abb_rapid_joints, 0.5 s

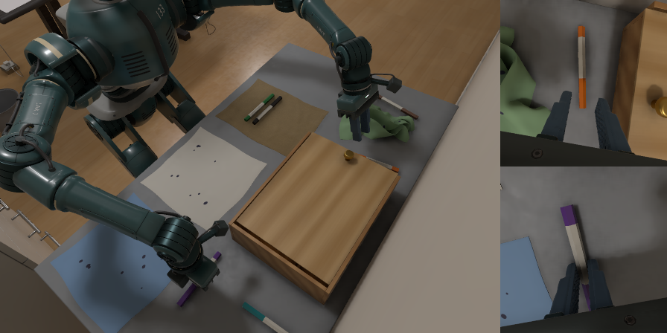R joints 105 42 -124 66 -69 73 -75, 567 -351 14, -1 1 -100, 100 4 -1, 12. L joints 99 22 -104 54 -83 67 28, 680 166 89, 34 -10 -93, -9 -99 7, 30. Torso joints 257. Base. Camera 835 -440 739, -40 44 -80, 79 61 -6
T_ROB_R: MoveAbsJ [104.7,41.6,-124.4,65.8,-68.8,73.2,-74.7], vmax, fine, tool0;
T_ROB_R: g_MoveTo 12.3;
T_ROB_L: MoveAbsJ [99.3,21.6,-103.8,54.3,-83.0,66.6,28.3], vmax, fine, tool0;
T_ROB_L: g_MoveTo 30.4;
Set_torso [257.4];
Set_base [0.0,0.0,0.0];

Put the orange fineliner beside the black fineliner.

T_ROB_R: g_MoveTo 8.8;
T_ROB_L: MoveAbsJ [94.9,19.5,-103.8,50.3,-83.1,63.6,26.2], vmax, fine, tool0;
